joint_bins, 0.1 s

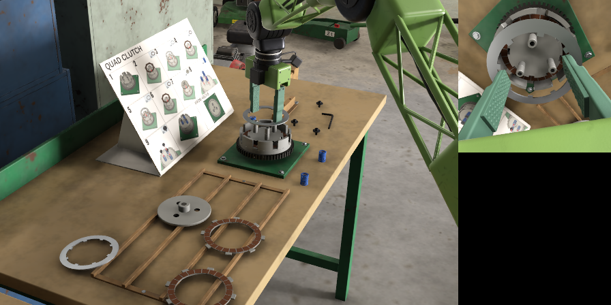R joints 16 51 68 0 61 69, 1013 -274 116, 0 0 -100, -100 -9 0, 70. Torso joints 578. Base. Camera -67 646 765, 71 -53 -47, -60 -80 1

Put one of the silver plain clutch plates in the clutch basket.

128 130 129 128 125 128 182 128 128 128 128
